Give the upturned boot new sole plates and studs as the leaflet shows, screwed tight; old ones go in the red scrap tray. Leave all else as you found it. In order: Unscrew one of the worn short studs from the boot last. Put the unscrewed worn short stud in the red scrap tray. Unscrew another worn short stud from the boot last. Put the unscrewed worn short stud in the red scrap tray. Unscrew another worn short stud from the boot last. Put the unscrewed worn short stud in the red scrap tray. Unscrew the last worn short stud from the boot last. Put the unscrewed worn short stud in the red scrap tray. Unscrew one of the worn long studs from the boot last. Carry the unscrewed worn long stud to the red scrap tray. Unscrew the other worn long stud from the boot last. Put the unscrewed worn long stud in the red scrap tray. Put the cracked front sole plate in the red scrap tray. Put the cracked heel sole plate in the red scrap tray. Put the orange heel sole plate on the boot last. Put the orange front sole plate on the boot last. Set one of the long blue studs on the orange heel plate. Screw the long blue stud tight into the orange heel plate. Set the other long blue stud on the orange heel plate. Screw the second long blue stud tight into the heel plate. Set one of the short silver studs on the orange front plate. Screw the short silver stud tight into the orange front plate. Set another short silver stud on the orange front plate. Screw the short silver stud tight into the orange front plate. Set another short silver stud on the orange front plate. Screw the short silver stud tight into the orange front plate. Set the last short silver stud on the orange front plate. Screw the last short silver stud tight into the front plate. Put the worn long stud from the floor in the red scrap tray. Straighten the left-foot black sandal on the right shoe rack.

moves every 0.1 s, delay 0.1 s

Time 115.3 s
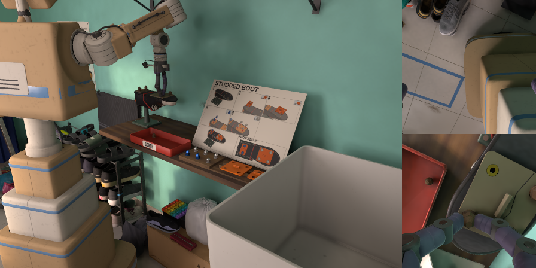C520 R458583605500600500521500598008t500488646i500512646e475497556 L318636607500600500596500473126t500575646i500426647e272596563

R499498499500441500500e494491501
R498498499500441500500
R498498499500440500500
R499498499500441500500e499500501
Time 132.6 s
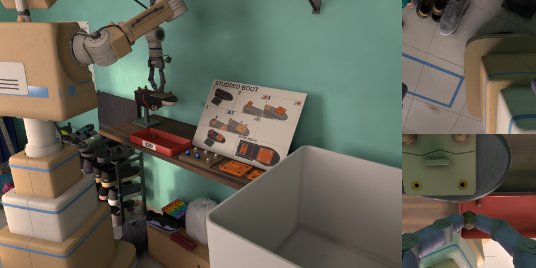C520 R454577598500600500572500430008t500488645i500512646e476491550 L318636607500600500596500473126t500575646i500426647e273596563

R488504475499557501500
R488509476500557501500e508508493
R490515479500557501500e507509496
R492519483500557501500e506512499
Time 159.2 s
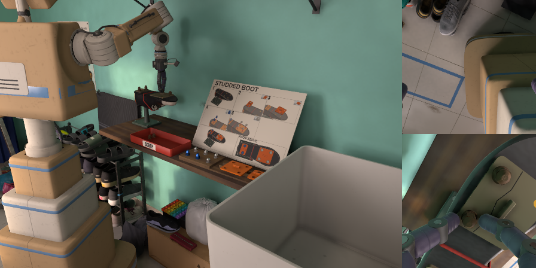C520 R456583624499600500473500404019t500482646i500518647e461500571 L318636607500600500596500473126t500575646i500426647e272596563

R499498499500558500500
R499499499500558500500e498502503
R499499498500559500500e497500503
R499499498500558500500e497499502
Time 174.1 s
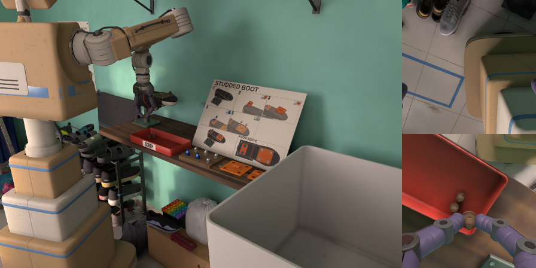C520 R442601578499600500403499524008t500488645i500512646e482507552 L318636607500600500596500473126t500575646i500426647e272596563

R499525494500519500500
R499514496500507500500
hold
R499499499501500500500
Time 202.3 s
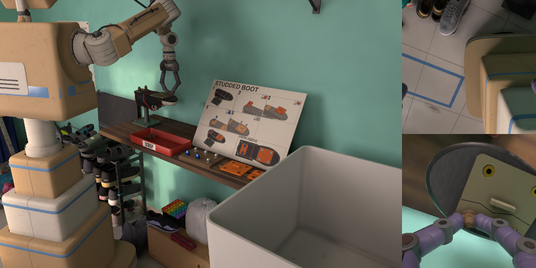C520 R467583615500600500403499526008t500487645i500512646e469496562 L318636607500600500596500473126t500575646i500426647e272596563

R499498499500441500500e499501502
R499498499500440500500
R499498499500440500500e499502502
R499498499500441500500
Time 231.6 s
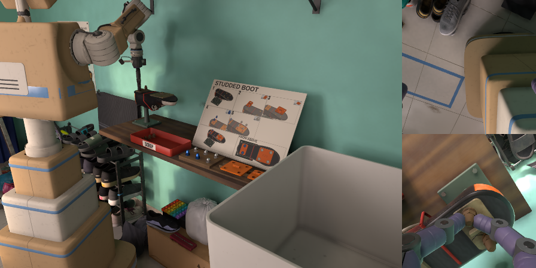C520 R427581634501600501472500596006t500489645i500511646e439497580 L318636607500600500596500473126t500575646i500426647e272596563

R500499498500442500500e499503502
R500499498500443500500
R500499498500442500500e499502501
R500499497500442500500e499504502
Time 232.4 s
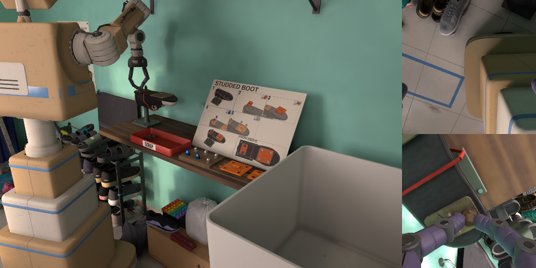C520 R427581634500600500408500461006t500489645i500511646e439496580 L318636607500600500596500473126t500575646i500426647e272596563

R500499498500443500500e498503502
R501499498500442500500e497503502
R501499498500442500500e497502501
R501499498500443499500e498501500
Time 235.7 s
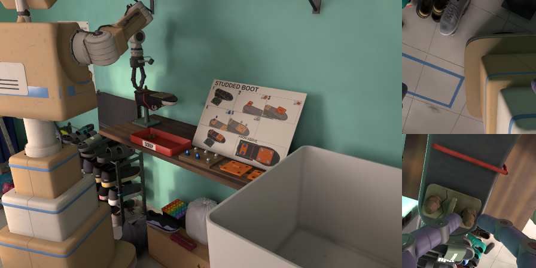C520 R427581634500600500451500413016t500483646i500516647e440500581 L318636607500600500596500473126t500575646i500426647e272596563

R500499498500557500500e498502501
R500499498500556500500e497503502
R500499498500557500500e497502502
R500499498500558500500e497501501
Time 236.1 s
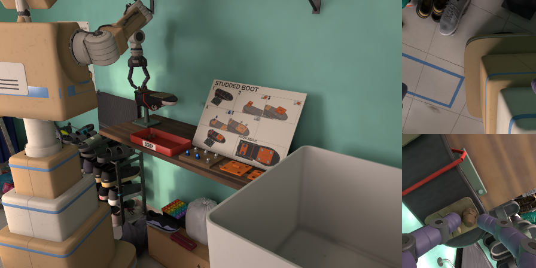C520 R427581634500600500402500479016t500483646i500516647e440499581 L318636607500600500596500473126t500575646i500426647e272596563

R500499499500557500500e497501501
R500499498500556501500e498501501
R500499498500557501500e499502501
R501499498500557500500e498502501
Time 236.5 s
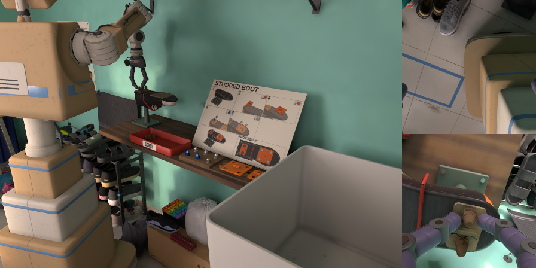C520 R427581634500600500420500560016t500483646i500516647e440499581 L318636607500600500596500473126t500575646i500426647e272596563

R500499499500557500500e497502502
R500499499500557500500e497501501
R500499498500556500500
R500499498500556500500e499505502
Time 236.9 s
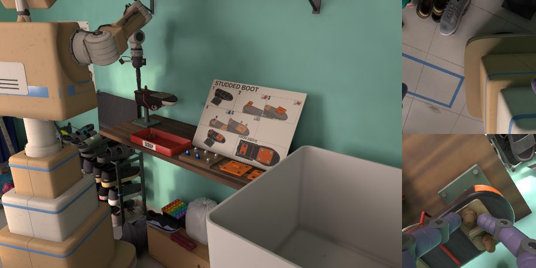C520 R427581634500600500492500600016t500483646i500516647e439499581 L318636607500600500596500473126t500575646i500426647e272596563

R500499498500553500500
R500498498500534500500
hold
hold
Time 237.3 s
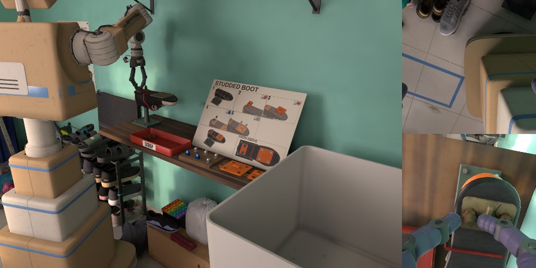C520 R427581634500600499558501582016t500483646i500516647e440501582 L318636607500600500596500473126t500575646i500426647e272596563

hold
Rt500504500i500495500
hold
Rt500504500i500495500
R500499498500499500500t500504500i500500499
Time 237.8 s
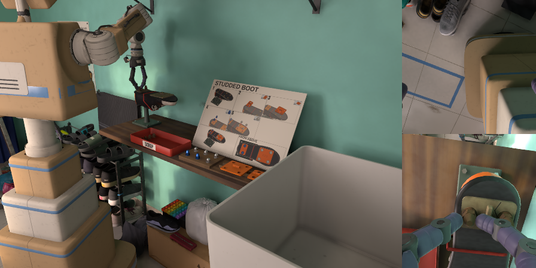C520 R427581634500600499559501581011t500486646i500514647e440501582 L318636607500600500596500473126t500575646i500426647e272596563

R500499498500497500500t500503499i500493497
R500499498500491500500t500505498i500490496
R500499499501473500500
R500499499501454500500t500505498i500490497
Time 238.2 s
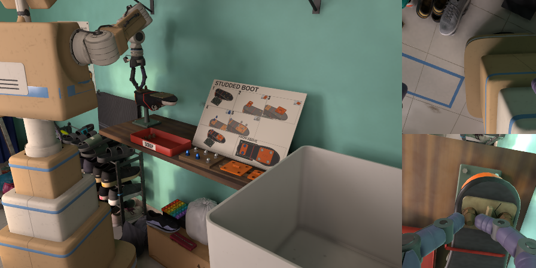C520 R427581634500600499554501584009t500488646i500513646e440501582 L318636607500600500596500473126t500575646i500426647e272596563

R500499498500445500500t500506497i500490496e495489497
R500499498500443500500t500507497i500489496
R500499498500442500500t500508496i500487495
R500499498500442500500t500509496i500486494e498500500
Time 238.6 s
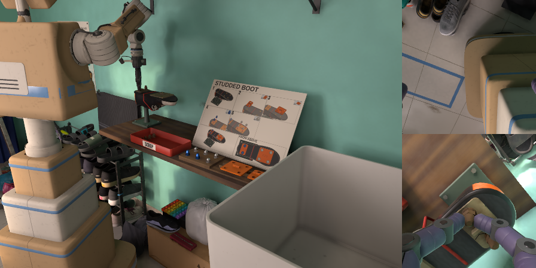C520 R427581634500600500483500599007t500488646i500512646e439497580 L318636607500600500596500473126t500575646i500426647e272595563

R500499498500443500500i500485494e499504502
R500499498500442500500t500510496i500483493e500503501
R500499498500443500500e499502501
R500499498500442500500t500512495i500481492
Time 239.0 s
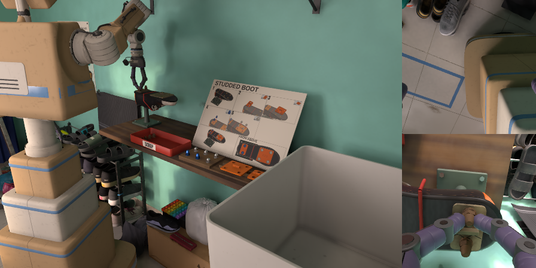C520 R427581634500600500421500561007t500488645i500512646e439496580 L318636607500600500596500473126t500575646i500426647e272595563

R500499498500443500500t500513494i500480491e498502501
R500499498500442500500e498504502
R500499498500442500500t500515493i500478489e499503501
R500499498500442500500e498502501
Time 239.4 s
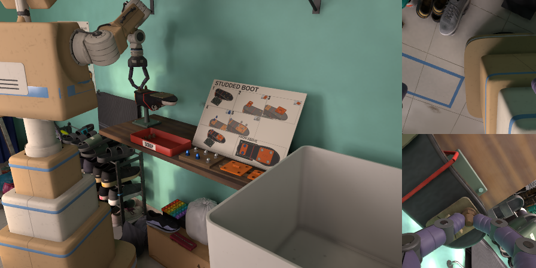C520 R427581634500600500404500471006t500488645i500511646e439496580 L318636607500600500596500473126t500575646i500426647e272596563

R500499498501442500500e499501501
R500499498501442500500e499501501
R501499498500442500500e498504502
R501499498500442500500
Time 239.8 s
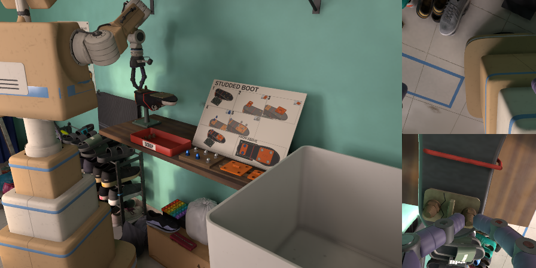C520 R427581634499600500458500409006t500488645i500511646e439496580 L318636607500600500596500473126t500575646i500426647e272595563

R500499498500442500500e497501501
R500499498501442500500e498503502
R500500498501441500500e499503502
R500499498501442500500e498502502
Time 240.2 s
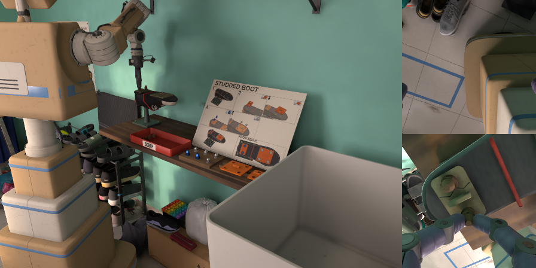C520 R427581634500600500540500408006t500488645i500511646e439496580 L318636607500600500596500473126t500575646i500426647e272596563

R500499498500443500500e497502502
R500500499500442500500e496502502
R500500499500443500500
R500499498500446500500e497497499
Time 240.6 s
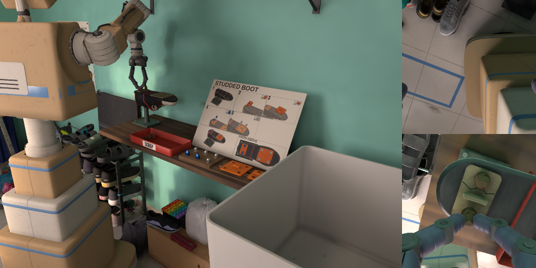C520 R427581634500600499595500469006t500488645i500511646e438496580 L318636607500600500596500473126t500575646i500426647e272595563

R500499498500466500500
hold
hold
hold
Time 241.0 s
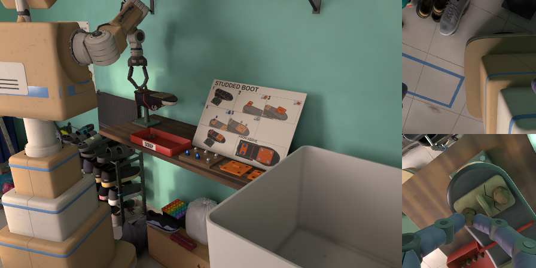C520 R427581634501600499598500520006t500488645i500511646e437495580 L318636607500600500596500473126t500575646i500426647e272595563

Rt500508496i500489495
Rt500501500i500499500
R500499498500504500500t500498500i500502500
R500499498500511500500t500496500i500503500
R500499499501528500500
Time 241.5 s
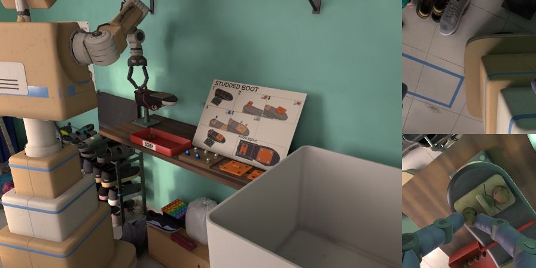C520 R427581634500600499599500516010t500487646i500513647e437495580 L318636607500600500596500473126t500575646i500426647e272595563

R500499499501546500500
R501499499500555500500i500501500
R500499498500557500500i500501500
R500499498500557500500e500506502
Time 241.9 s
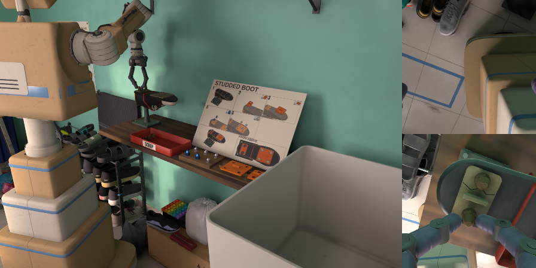C520 R427581634500600500587500451014t500484645i500515647e439498581 L318636607500600500596500473126t500575646i500426647e272595563

R500499498500557500500t500499500i500501500
R500498498500557500500i500501500e498501501
R500499498500556500500e498499500
R500499498500557500500e499500500
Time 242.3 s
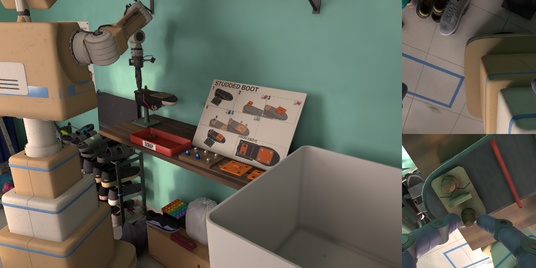C520 R427581634500600500522500402016t500483646i500516647e440500581 L318636607500600500596500473126t500575646i500426647e272596563

R500499498500558500500e498501501
R500499498500557500500
R500499498500558500500e498501501
R500499499500558500500e497499500
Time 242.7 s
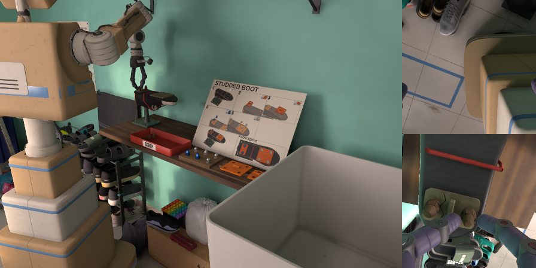C520 R427581634500600500442500419017t500483646i500516647e440500581 L318636607500600500596500473126t500575646i500426647e272596563

R500498499500558500500e496500501
R500499498500557500500e498502501
R500499498500556500500e498502501
R500499498500556500500e498502501
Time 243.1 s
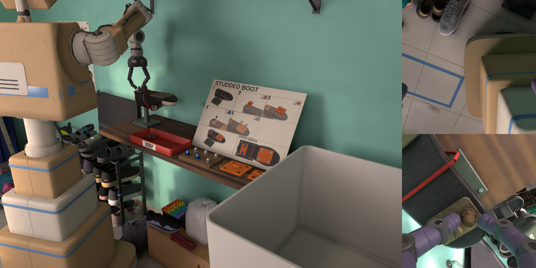C520 R427581634500600500402500480016t500483645i500516647e440499581 L318636607500600500596500473126t500575646i500426647e272596563

R500499498500557500500e498502501
R500499498500558500500e498501501
R500499498500558500500e498501501
R500499499500558500500e498503501
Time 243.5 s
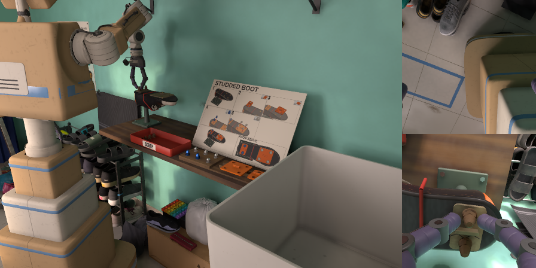C520 R427581634501600500419500559016t500483645i500516647e440499581 L318636607500600500596500473126t500575646i500426647e272596563

R500499499500556500500e498503501
R500499499500557500500e498501500
R500499498500557500500
R500499498501558500500e500505502
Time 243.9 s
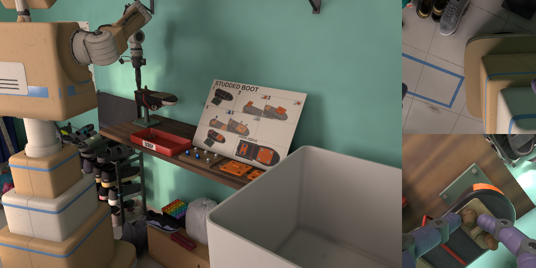C520 R427581634501600500502500600016t500483645i500516647e439499581 L318636607500600500596500473126t500575646i500426647e272595563

R501499498501553500500
R501499498500534500500
R500499498500512500500
hold
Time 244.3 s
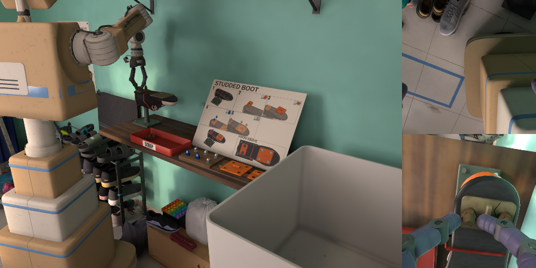C520 R427581634500600500559500581017t500483645i500516647e440502582 L318636607500600500596500473126t500575646i500426647e272596563

R500499498500500500500
R500499498
hold
Rt500504501i500495500
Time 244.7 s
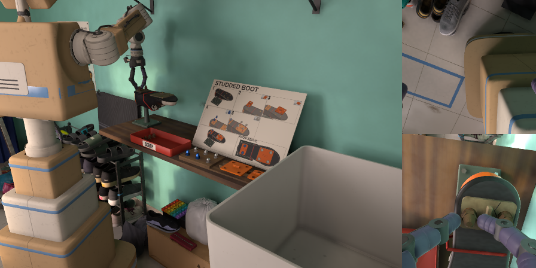C520 R427581634500600500559500581017t500483645i500516647e440502582 L318636607500600500596500473126t500575646i500426647e272596563

hold
Rt500504500i500495500
R500499498500499500500t500503499i500495498
Rt500509496i500487494
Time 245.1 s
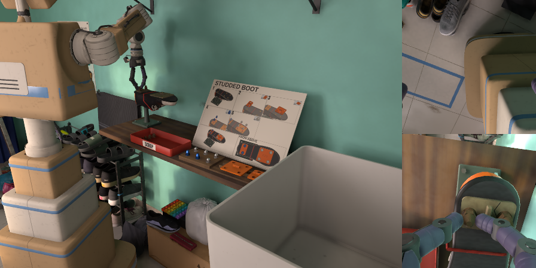C520 R427581634500600500559500581012t500486647i500514647e440502582 L318636607500600500596500473126t500575646i500426647e272596563

R500499498500497500500t500514493i500478489
R500499498500491500500t500510495i500484493
R500499498500473500500t500505498i500492497
R500499498500455500500t500503499i500494498e497491497
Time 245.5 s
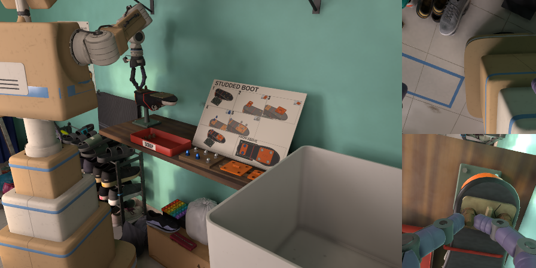C520 R427581634500600500550500587007t500488645i500512646e439502582 L318636607500600500596500473126t500575646i500426647e272596563

R499499498500445500500
R500499498500442500500
R500499498500443501500
R500499498500442501500t500505498i500491497e499499500
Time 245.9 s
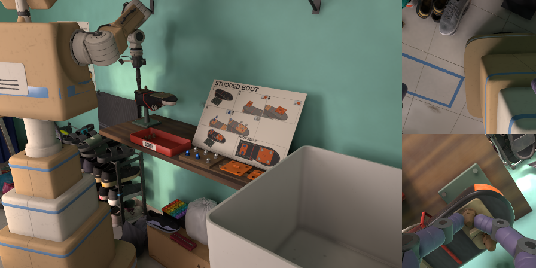C520 R427581634501600500472500596008t500487645i500512646e439497580 L318636607500600500596500473126t500575646i500426647e272596563

R500499498500443500500t500506498e499502501
R500499498500444500500t500507498i500489496e499503502
R500499498500443500500t500508497i500488495
R500499498500442500500t500509496i500486494e498502501
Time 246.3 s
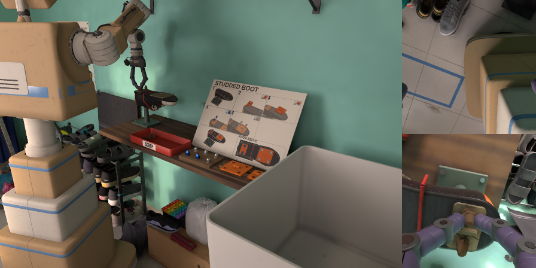C520 R427581634500600500410500544007t500488646i500512646e439496580 L318636607500600500596500473126t500575646i500426647e272596563

R500499498500442500500t500510496i500485494
R500499498500443500500i500484493e499503501
R500499498500442500500t500511495i500483492e499504502
R500499498500442500500t500512495i500482492
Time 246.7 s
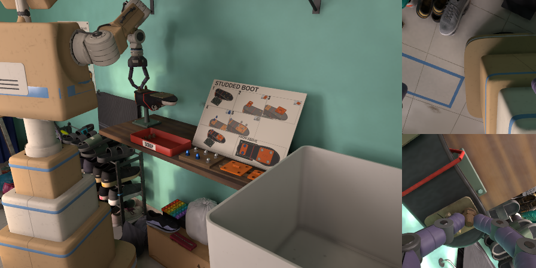C520 R427581634500600500408500461007t500488646i500511646e439496580 L318636607500600500596500473126t500575646i500426647e272596563

R500499498500443500500t500513494i500481491e498501501
R500499498501443500500t500514493i500480490e499503502
R500499498501444500500t500515493i500479490e499502501
R500499498500443500500e498502501
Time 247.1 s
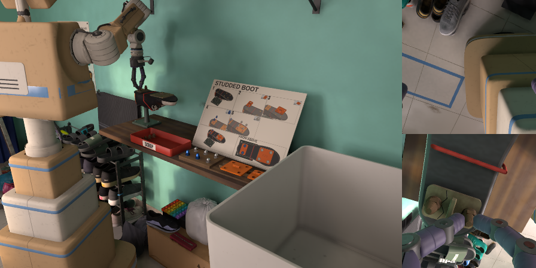C520 R427581634500600500468500405006t500488645i500511646e439496580 L318636607500600500596500473126t500575646i500426647e272595563

R500499498500443500500e497502502
R500499498500443500500e497502502
R500499498500442500500e497503502
R500500498500443500500e499503501
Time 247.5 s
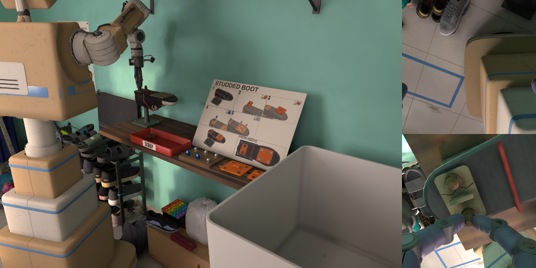C520 R427581634500600500540500408006t500488645i500511646e438496580 L318636607500600500596500473126t500575646i500426647e272595563

R500499498501443500500e499503502
R500499498500442500500
R500500498500442500500e497500501
R500499498500446500500
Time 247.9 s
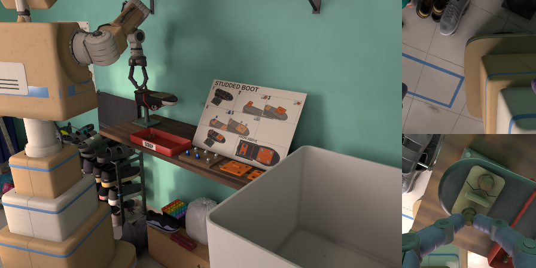C520 R427581634500600499598499480006t500488645i500511646e438496580 L318636607500600500596500473126t500575646i500426647e272596563

R500499498500467501500
hold
R500500498500498500500
hold
